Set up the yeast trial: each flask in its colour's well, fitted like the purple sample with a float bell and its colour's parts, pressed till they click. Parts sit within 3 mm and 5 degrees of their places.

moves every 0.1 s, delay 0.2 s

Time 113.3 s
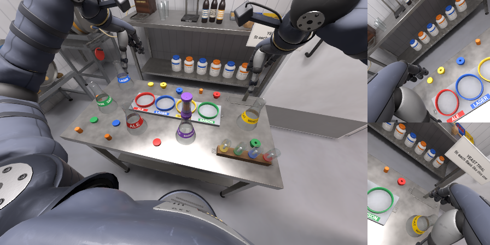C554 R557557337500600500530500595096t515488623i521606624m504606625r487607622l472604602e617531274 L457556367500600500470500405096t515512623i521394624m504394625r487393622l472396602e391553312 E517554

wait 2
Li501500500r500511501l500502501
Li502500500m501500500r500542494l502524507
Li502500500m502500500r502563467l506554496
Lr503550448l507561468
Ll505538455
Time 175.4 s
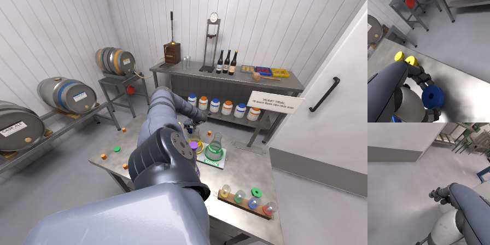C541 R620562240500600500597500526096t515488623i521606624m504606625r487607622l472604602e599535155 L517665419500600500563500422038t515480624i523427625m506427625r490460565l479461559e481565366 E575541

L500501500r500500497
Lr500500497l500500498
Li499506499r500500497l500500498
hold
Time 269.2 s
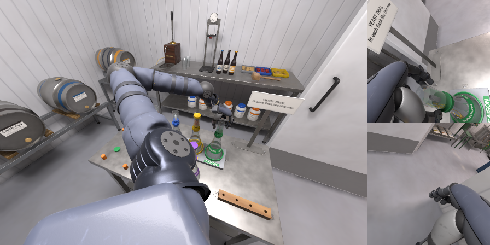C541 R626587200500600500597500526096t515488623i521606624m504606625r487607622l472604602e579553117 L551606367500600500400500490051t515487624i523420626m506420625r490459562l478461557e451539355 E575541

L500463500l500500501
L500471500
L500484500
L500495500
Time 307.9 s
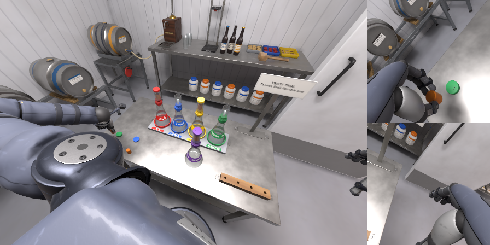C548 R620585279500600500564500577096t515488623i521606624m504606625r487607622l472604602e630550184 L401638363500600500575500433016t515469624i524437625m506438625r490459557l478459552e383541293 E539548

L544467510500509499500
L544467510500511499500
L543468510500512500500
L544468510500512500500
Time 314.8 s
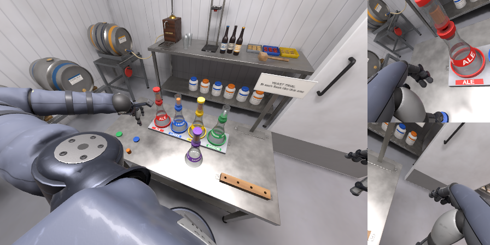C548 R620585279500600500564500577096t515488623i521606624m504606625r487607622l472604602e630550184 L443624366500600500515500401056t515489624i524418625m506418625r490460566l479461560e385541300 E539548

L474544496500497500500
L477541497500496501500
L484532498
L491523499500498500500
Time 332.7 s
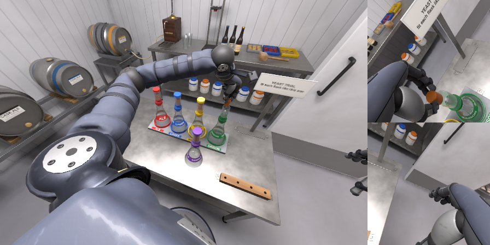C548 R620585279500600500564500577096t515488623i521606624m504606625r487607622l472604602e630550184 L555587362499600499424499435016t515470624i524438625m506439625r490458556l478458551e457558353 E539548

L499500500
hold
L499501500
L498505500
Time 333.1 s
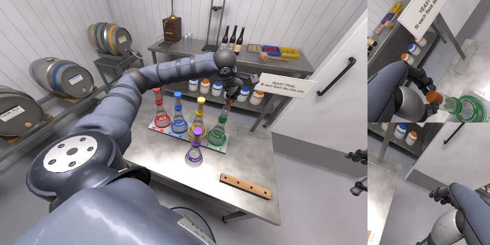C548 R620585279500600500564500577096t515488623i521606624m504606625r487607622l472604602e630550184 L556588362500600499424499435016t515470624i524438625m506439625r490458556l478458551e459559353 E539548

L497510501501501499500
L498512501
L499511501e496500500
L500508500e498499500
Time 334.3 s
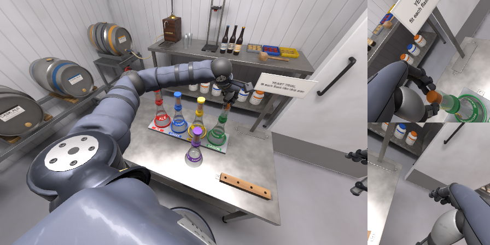C548 R620584279500600500564500577096t515488623i521606624m504606625r487607622l472604602e630550184 L555594363500600500423501436021t515472624i524436625m507436626r490458556l478458551e457561352 E539548

Li500498500r500501506l501502505
Ll501501504
Lt500504500i500496500m500496500r500500503
Li500496500r500500502l500500503
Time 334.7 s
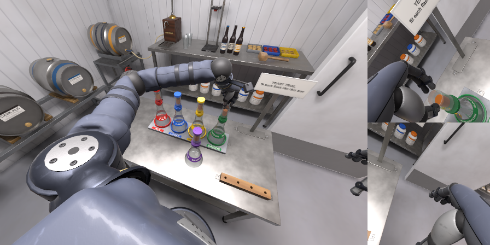C548 R620584279500600500564500577096t515488623i521606624m504606625r487607622l472604602e630550184 L555594363500600500423501436026t515474624i524433625m507433626r490460561l478460554e457561352 E539548

Lr500500502
Li500498500r500500502
Lr500500502l500500502
Lr500500502
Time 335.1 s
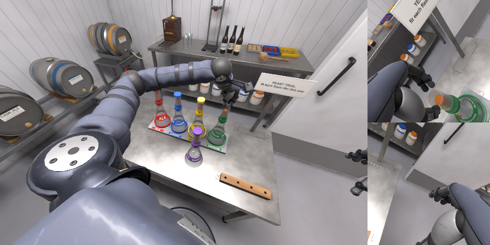C548 R620584279500600500564500577096t515488623i521606624m504606625r487607622l472604602e630550184 L555594363500600500423501436033t515477624i524430625m507429626r490460564l478461557e457561352 E539548

hold
hold
Ll501500500
hold
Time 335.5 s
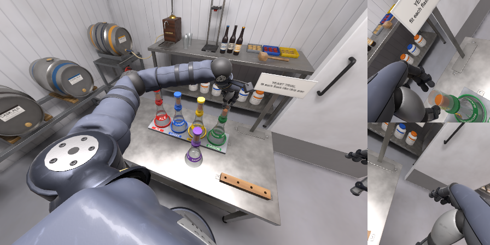C548 R620584279500600500564500577096t515488623i521606624m504606625r487607622l472604602e630550184 L555594363500600500423501436034t515478624i524429625m507429626r490460566l478461559e457561352 E539548

hold
hold
hold
L496492500500500501500t500504500i500497500m500496500
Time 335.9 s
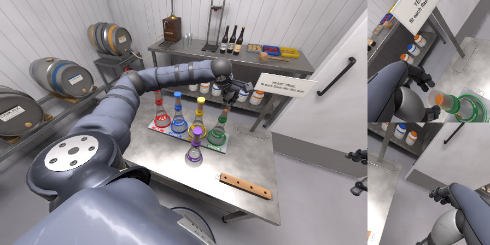C548 R620584279500600500564500577096t515488623i521606624m504606625r487607622l472604602e630550184 L555594363500600500423501436034t515478624i524429625m507429626r490460566l479461559e457561352 E539548

L491484500t500511500i500489500m500489500
L477479500500498500500
L462480500500496500500
L451481501500493500500
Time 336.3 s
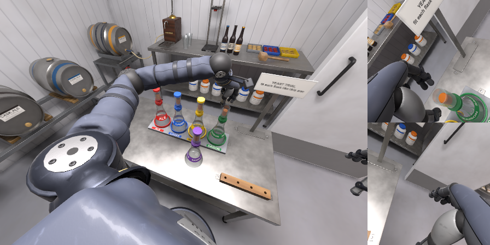C548 R620585279500600500564500577096t515488623i521606624m504606625r487607622l472604602e630550184 L552590363500600500423500436047t515484624i524422625m507422626r490460566l479461559e455559352 E539548

L446483502500490500500
L444487502499487500500
L444491503499486501500
L443495503500485501500
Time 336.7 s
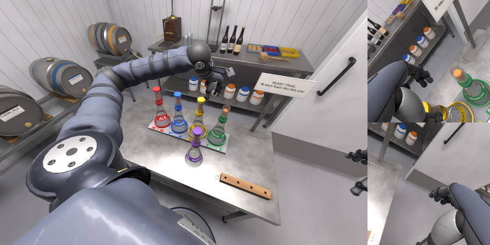C548 R620584279500600500564500577096t515488623i521606624m504606625r487607622l472604602e630550184 L535583363500600501430501429055t515488624i524418625m507418626r490460566l479461559e439556350 E539548

L443498503500485500500
L443503503499484500500
L443507503499483501500
L444512504500482501500
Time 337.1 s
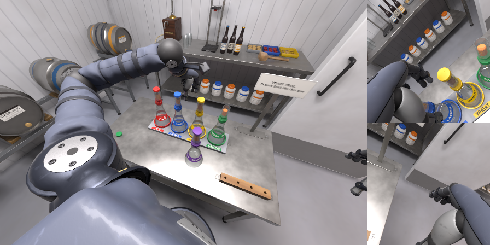C548 R620584279500600500564500577096t515488623i521606624m504606625r487607622l472604602e630550184 L508581365500600501449501414055t515489624i524418625m507418626r490460566l479461559e419554341 E539548

L445516504500481501500
L447520504500481500500
L448522504500482500500
L448525504500482500500
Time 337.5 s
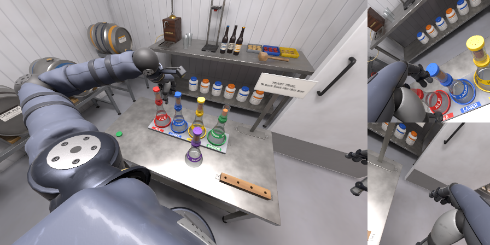C548 R620584279500600500564500577096t515488623i521606624m504606625r487607622l472604602e630550184 L484586367500600500475500403055t515489624i524418625m507418626r490460566l479461559e401550326 E539548

L449527504500482501500e479493466
L451529504500483501500e483493469
L453531504500484500500e488491473
L452533503500485500500e491490475
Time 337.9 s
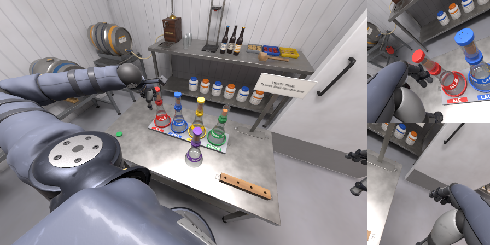C548 R620585280500600500564500577096t515488623i521606624m504606625r487607622l472604602e630550184 L462598369500600500501500400055t515489624i524418625m507418626r490460566l479461559e390546310 E539548

L453532503500485500500e492492479
L453532502500486501500e495494484
L454533503501486501500e496495488
L454535503500487500500e498497492
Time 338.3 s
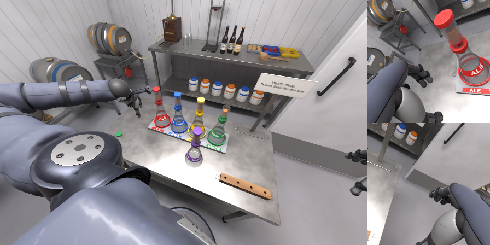C548 R620585280500600500564500577096t515488623i521606624m504606625r487607622l472604602e630550184 L442612370500600500523500403055t515489624i524418625m507418626r490460566l479461559e385543299 E539548

L455534502500488500500e499499495
L455535502500488500500e500501499
L455536502500488500500e499503500
L456536502500489501500
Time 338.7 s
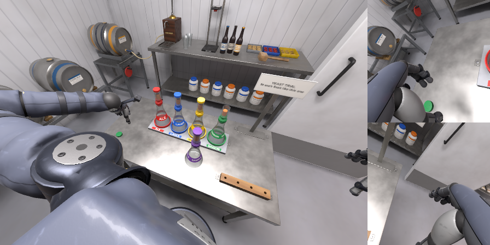C548 R620585279500600500564500577096t515488623i521606624m504606625r487607622l472604602e630550184 L424624371500600500539500408056t515489624i524418625m507418626r490460566l479461559e384541295 E539548

L458537502501489501500
L461537502501490500500
L465535501500492500500
L476528501
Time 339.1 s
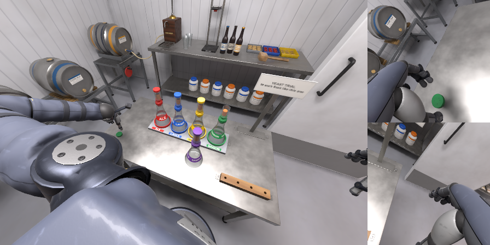C548 R620585279500600500564500577096t515488623i521606624m504606625r487607622l472604602e630550184 L406640372500600500554500416056t515489624i524418625m507418626r490460566l479461559e384543298 E539548

L486521500
L494511500
hold
hold
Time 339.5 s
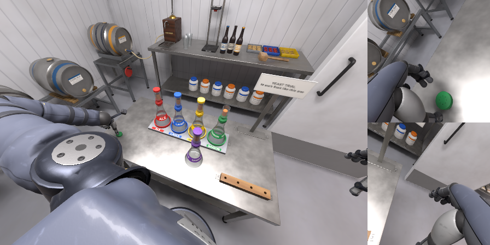C548 R620585279500600500564500577096t515488623i521606624m504606625r487607622l472604602e630550184 L394654372500600500560500420056t515489624i524418625m507418626r490460566l479461559e386546303 E539548

hold
hold
L500509501
L501518501t500499500m500501500
L502523502t500494500i500503500m500503499r500500499
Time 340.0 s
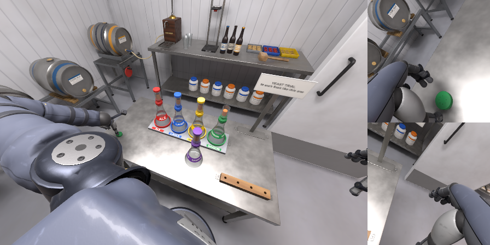C548 R620585279500600500564500577096t515488623i521606624m504606625r487607622l472604602e630550184 L394654373500600500560500420056t515489624i524418625m507418626r490460566l479461559e386546303 E539548

L501523502t500496500m500504500r500501500
L500518501t500489500i500511500m500511500r500501500
L500512500t500489500i500512500m500512500r500500501
L500506499t500490500i500512500m500511500r500499500
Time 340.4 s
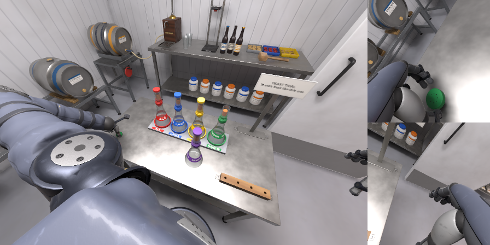C548 R620585279500600500564500577096t515488623i521606624m504606625r487607622l472604602e630550184 L394663373500600500560500420049t515485624i524420625m507421625r490460566l479461559e389550310 E539548

Lt500502500i500505500m499500500
Lt500498499i499501499m500502499
Lt501492498i499502499m500504498r500500498l500500498
Lt501489498r500500497
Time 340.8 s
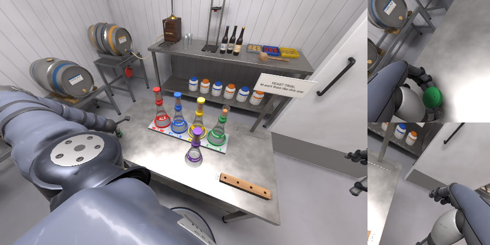C548 R620585280500600500564500577096t515488623i521606624m504606625r487607622l472604602e630550185 L394666373500600500560500420035t515480625i524430626m506429626r490460566l479461559e391551313 E539548

L500500500t501491499r500500497l501500497
L500498500t501490499i499503500m500504499r500500497
L501491500t501490498i499504499r500500497l501500498
L503481500m500505499r500500497l500500498
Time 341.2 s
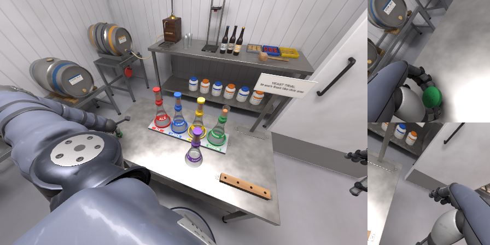C548 R620585279500600500564500577096t515488623i521606624m504606625r487607622l472604602e630550184 L394666373500600500560500420034t515478624i524430625m506429625r490460563l479461557e391551313 E539548

L512470500r500500497l500500498
L522462501
L531459502m500506498r500499497l500499498
L536459502t500490498l500499498
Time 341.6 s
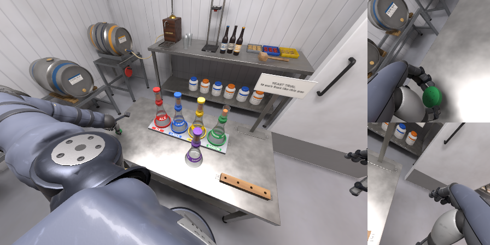C548 R620585279500600500564500577096t515488623i521606624m504606625r487607622l472604602e630550184 L398656373500600500560500420033t515478624i524429625m507429626r490460560l479460554e388548308 E539548

L539461502500501500500
L540463502500503500500r499499499l500499499
L541464501500506499500
L542464500500508499500
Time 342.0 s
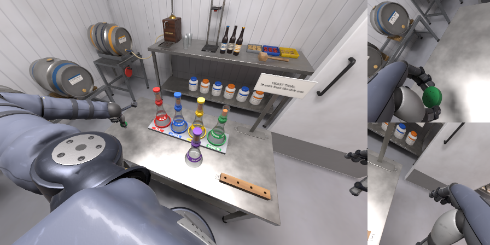C548 R620585279500600500564500577096t515488623i521606624m504606625r487607622l472604602e630550184 L413639374499600500559501419033t515478624i523429625m507429625r490459557l479459552e386545302 E539548

L543465500500509500500r500499499l500499499
L544466500500510500500
L544467499500511500500
L544467498500512500500
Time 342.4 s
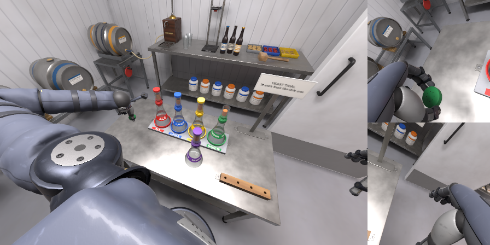C548 R620585280500600500564500577096t515488623i521606624m504606625r487607622l472604602e630550184 L431624374500600500549501413033t515478624i523429625m507429625r490458556l478458551e386545303 E539548

L544468497500512500500
L545469496500513499500
L547470495499514499500
L547471495499515500500
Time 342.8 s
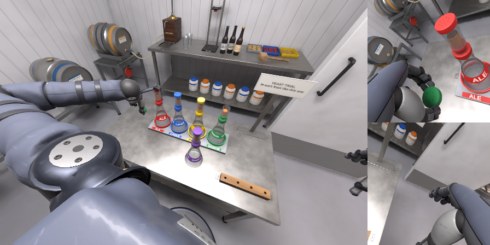C548 R620585279500600500564500577096t515488623i521606624m504606625r487607622l472604602e630550184 L450610373499600501533501406033t515478624i523430625m507429625r490458556l478458551e389546308 E539548

L547473494500516500500
L548474493500516500500
L549475493500516500500
L550477493500517500500
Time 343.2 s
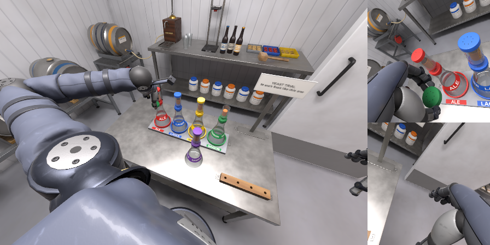C548 R620585279500600500564500577096t515488623i521606624m504606625r487607622l472604602e630550184 L470598370500600500511500401033t515478624i523430625m507429625r490458556l478458551e395549318 E539548

L551479493500517499500
L551482493500517499500
Re499500500 L552484494500516500500e538500530
L553487494500516500500e540498529
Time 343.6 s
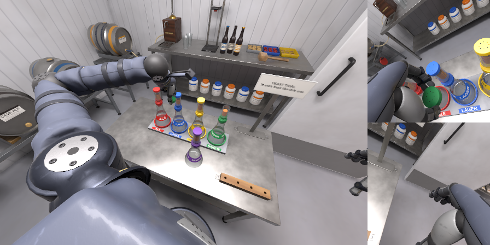C548 R620585279500600500564500577096t515488623i521606624m504606625r487607622l472604602e630550184 L489589367500600501489500401033t515478624i523430625m507429625r490458556l478458551e406552332 E539548

L554489494500516500500e542498526
L554493495500515500500e544500523
L555495496500513500500
L555498497500512499500
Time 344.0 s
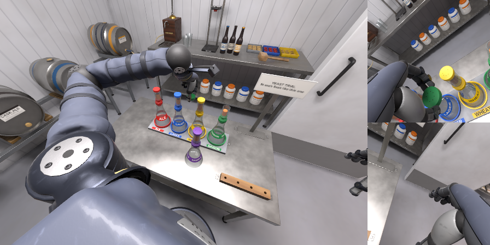C548 R620585279500600500564500577096t515488623i521606624m504606625r487607622l472604602e630551184 L514582364499600500463500407033t515478624i523429625m507429625r490458556l478458551e424552344 E539548

L555502498500509499500
L554506499500506499500
L551509499
L544513500500501500500e540501504
